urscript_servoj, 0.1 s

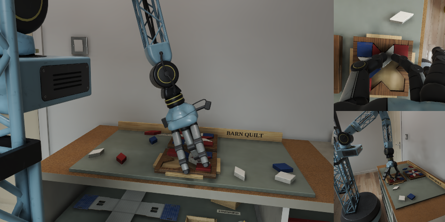R joints 1 52 -21 127 45 -10 113, 523 -289 58, 6 -43 -90, -99 -14 1, 9, tips 0 -18 176, 30 114 166, 0 14 177, -30 113 166. Torso joints 634. Camera -352 -446 391, 93 29 -21, 30 -95 2
servoj([0.0248, 0.9147, -0.3723, 2.2176, 0.7911, -0.1729, 1.9711])
rq_move(241)
set_thumb([0.000, -0.018, 0.176])
set_index([0.030, 0.114, 0.166])
set_middle([0.000, 0.014, 0.177])
set_ring([-0.030, 0.113, 0.166])
set_torso([0.634])

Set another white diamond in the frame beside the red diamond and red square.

servoj([0.0244, 0.9133, -0.3726, 2.2184, 0.7909, -0.1725, 1.9712])
rq_move(247)
set_thumb([0.000, -0.016, 0.176])
set_index([0.030, 0.115, 0.165])
set_ring([-0.030, 0.114, 0.165])
